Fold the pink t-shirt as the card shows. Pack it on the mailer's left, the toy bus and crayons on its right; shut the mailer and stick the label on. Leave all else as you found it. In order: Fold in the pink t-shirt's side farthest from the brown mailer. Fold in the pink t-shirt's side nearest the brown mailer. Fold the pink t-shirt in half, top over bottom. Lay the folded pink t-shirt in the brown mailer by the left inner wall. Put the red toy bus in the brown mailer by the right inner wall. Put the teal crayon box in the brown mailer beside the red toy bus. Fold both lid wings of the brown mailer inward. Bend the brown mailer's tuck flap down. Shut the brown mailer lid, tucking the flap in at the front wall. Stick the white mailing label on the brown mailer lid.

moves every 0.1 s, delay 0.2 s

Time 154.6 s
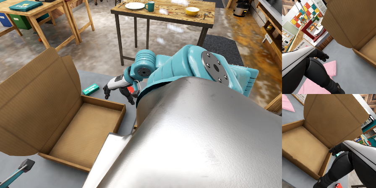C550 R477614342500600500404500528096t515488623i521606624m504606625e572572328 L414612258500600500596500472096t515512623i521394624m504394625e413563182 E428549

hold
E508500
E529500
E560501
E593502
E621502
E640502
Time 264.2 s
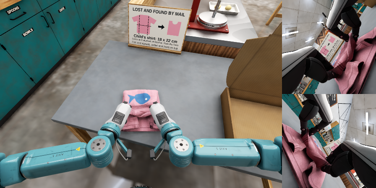C553 R515627327498578563460441571000t516534624i523547625m504547625e598589272 L484627326499578563464558427001t515467625i520450625m504451626e405595260 E500552

R500497499493500500500i499517499m500514499e501493507 L501497499493500500500t500514500i500483498m501486498
R500496499492501500500t500494500i499509499m500504499 L500496499492500500500t500506500i500493499m501496498
R500496499491500500500t500499500 L500495499491500500500t500501500
R500494500489500500500i500501500 L500495500490500500500
R501493501488499500500 L500494500489500500500
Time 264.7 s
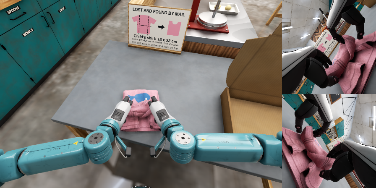C553 R515626326499584554460450577040t515519624i521574625m504575625e598587274 L484626325499584554464550421040t515481624i521425625m504426625e404594261 E500552

R502491501488499500500 L498491501488501500500e498488515
R503490501488499499500 L497489502488501500500
R503487503489498499500 L496487503488502501500
R505486504489497499500 L495486504488503501500
R507484506488496499500 L493484505488505501500
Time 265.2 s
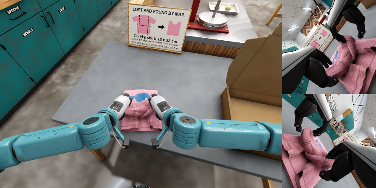C553 R516622326499593536459467585040t515519624i521575625m504575625e600581279 L483622325499593536464533413040t515481624i521425625m505426625e403589268 E500552

R509483507488495498500 L491483507488505501500
R509484508489494499500e510474509 L490485508489505501500
R509487507490495499500 L491488507491505501500
R506493504494497500500 L495492504494504500500
hold
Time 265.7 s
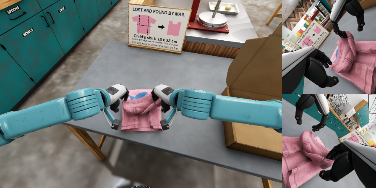C553 R520614328500599516451486586040t515519624i521575625m504575625e604570284 L479614327499599516456514411040t515481624i521425625m505426625e400579275 E500552

R500500500
hold
hold
hold
L501501499
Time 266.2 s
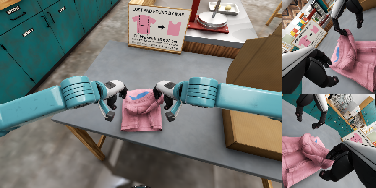C553 R521613329499599511449491586040t515519624i521575625m504575625e605567285 L478612328500599510453509412040t515481624i521425625m505426625e398576276 E500552

hold
hold
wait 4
R500501497
R499503493
R498505489500499500500
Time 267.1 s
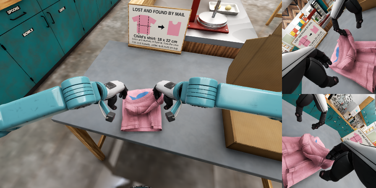C553 R521613329500599511449491586040t515519624i521575625m504575625e605567285 L478613328500599510453509412040t515481624i521425625m505426625e398577276 E500552

R498506487
R499507487
R499508487
R499507488500499499500
R498508488
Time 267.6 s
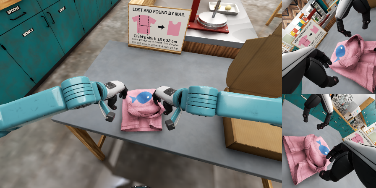C553 R520615324499599511448491585040t515519624i521575625m504575625e606569283 L478613328500599510453509412040t515481624i521425625m505426625e398577276 E500552

R498509488502499500500
R499509488
R499510488502499500500
R499510489502498500500
R499511489503498500500
